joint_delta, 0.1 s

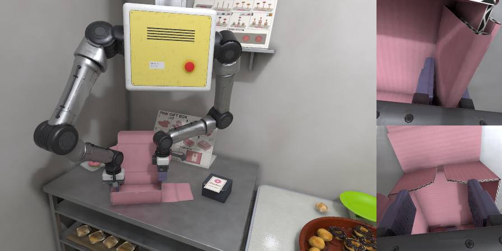R joints 26 13 -114 103 19 -81 22, 85 7 110, 0 0 -100, -100 1 0, 70. L joints -34 24 -26 99 4 -58 32, 88 231 29, 0 -1 -100, 1 100 -1, 16. Torso joints 695. Base. Camera -911 87 722, 92 -18 -34, -17 -98 5

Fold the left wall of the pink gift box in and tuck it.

R500500500498500501500500 L500514500501540520486494
